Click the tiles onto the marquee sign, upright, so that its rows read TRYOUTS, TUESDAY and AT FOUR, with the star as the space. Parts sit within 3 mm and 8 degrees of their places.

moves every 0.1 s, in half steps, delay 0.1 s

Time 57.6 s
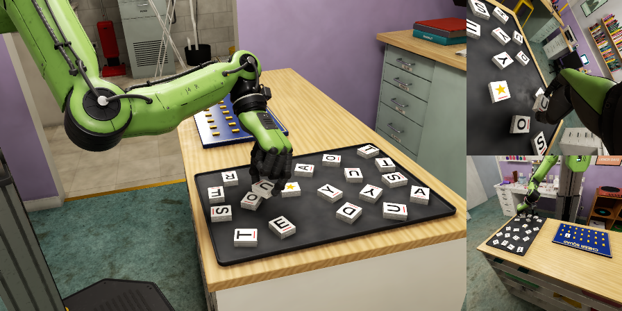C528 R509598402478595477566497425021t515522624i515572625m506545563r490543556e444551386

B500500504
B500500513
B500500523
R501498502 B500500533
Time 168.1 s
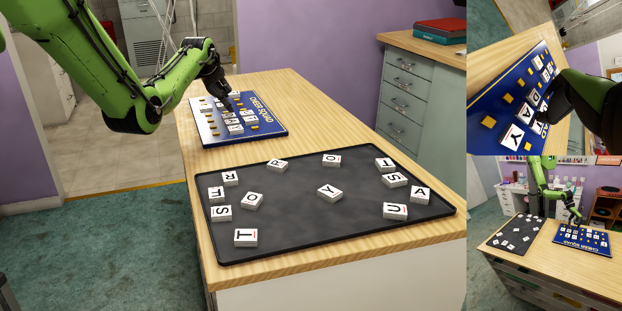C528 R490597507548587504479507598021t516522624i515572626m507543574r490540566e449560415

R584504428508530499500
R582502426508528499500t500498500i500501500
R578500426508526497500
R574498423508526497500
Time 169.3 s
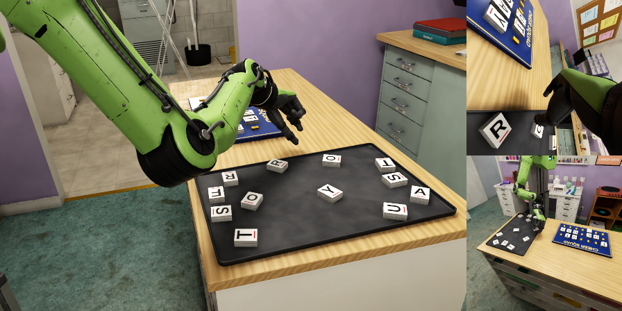C528 R532598454552585489533492594030t515516624i515578626m507543574r490540566e476559369

R526498398502516500500
R518498399502516502500
R503500404504514506500
R490500413503510508500
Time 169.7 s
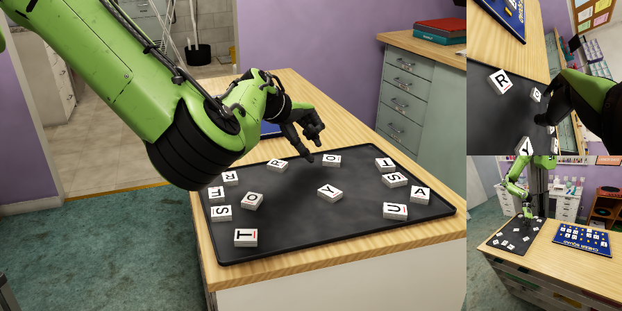C528 R537597432549586485544490589030t515516624i515578626m507543574r490540566e486546348

R478502424503508512500
R467502435503508514500
R454498448505504518500
R445494462504502520500
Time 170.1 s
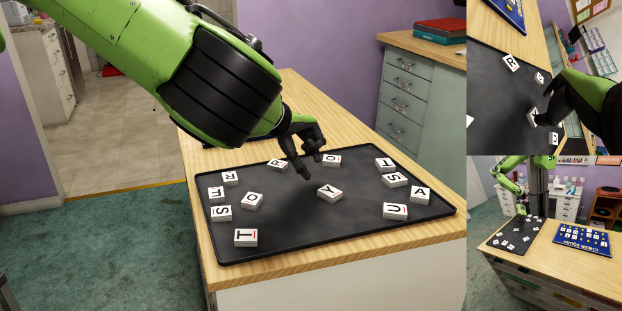C528 R530597415539591486549492587030t515516624i515578626m507543574r490540566e498521334

R432494469502500524500
R422498474500500528500
R412502475498500532500
R412506475496500532500
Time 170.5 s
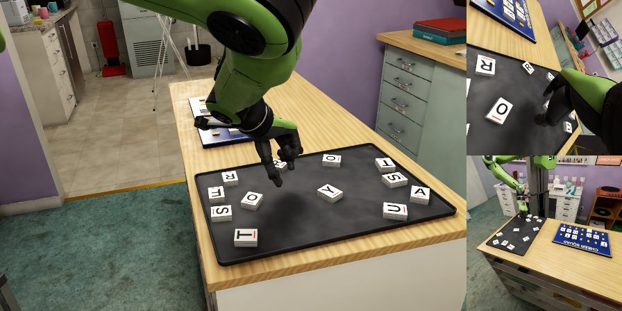C528 R516597410524596487550499587030t515516624i515578626m507543574r490540566e505506337

R443506484496500522500
R479502492
hold
hold
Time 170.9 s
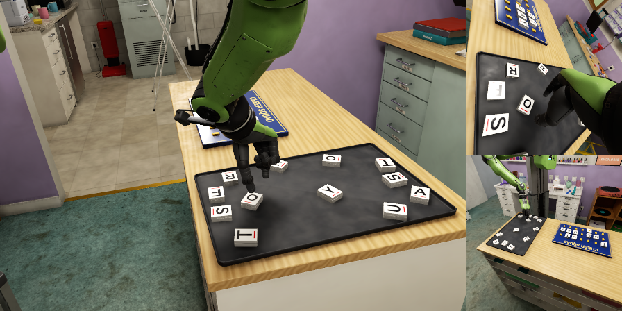C528 R506598407511598485550507586030t515516624i515578626m507543574r490540566e510497344

R494512502508496505500
R483526507515494509500e451570426
R479532506517492509500e445576430
R486534505516492507500e452564450
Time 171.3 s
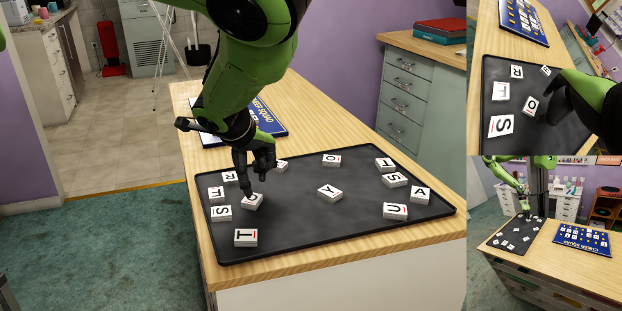C528 R503601408507599492547504588030t515516624i515578626m507543574r490540566e505503336

R494532504512494503500e455556461
R498528502508498501500t500504500i500495500
R500524502506500498500t500505500
R500520500504500498500t500505500i500494500
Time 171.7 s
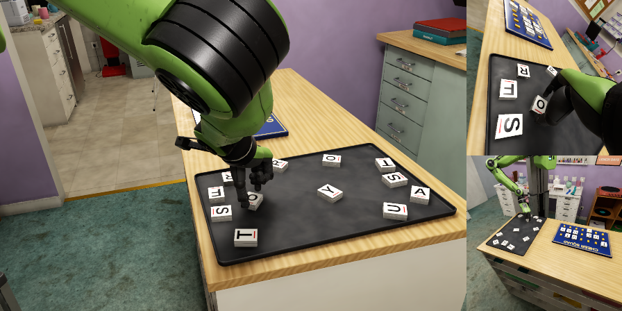C528 R502608409505600500544498590027t515518624i515575626m507543574r490540566e496516328

R498512500t500504500i500494500
Rt500499500i500498500
R500502500500500500500t501505499i501493498m500500499r500500499
R502500500t502512498i502487497m500500497r500500497
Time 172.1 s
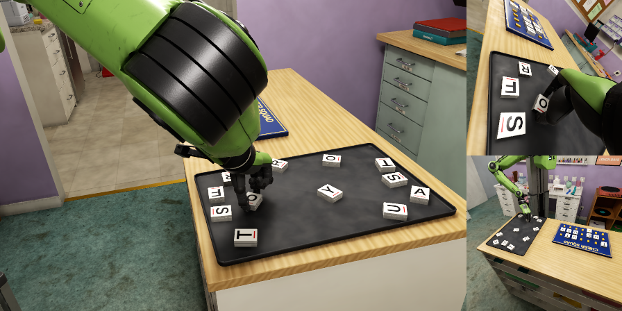C528 R502610409506600502544496590023t515519624i515572626m507543574r490540566e491521325

R502494500498500502500t502518497i502483496
R500484500m500500497r500500497
R500470502494502502500t501518496i502484496m500500497r500500497
R504462504490504499500i502483496m500500497
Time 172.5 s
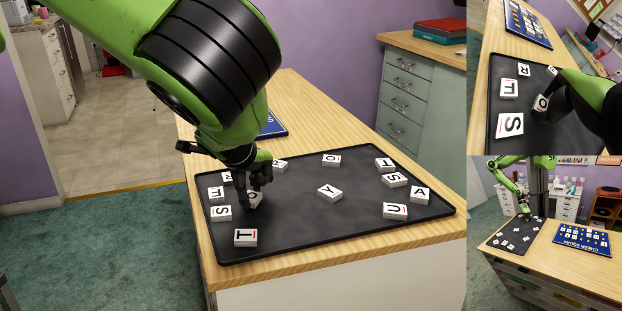C528 R502608409505600500544498590021t515521624i515571625m507543571r490540562e494518327

R525470512494508496500m500500497r500501497
R553484520501514490500m500500497r500501497
R584486524505522482500
R607484524508530479500m500500497r500501497
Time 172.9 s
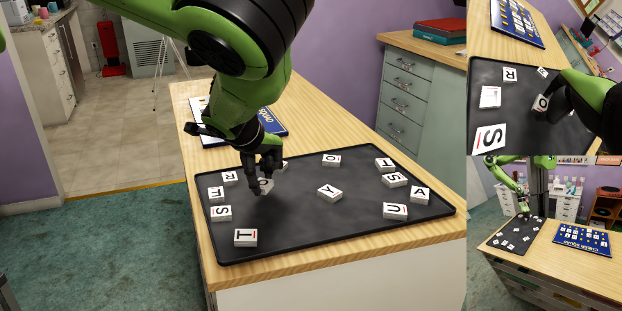C528 R510602412510599497551497586021t515521624i515571625m507543567r490541558e502510333

R617482519508536479500
R620484511508540479500
R622486501507546481500m500501498r500501499
R623488491507552482500
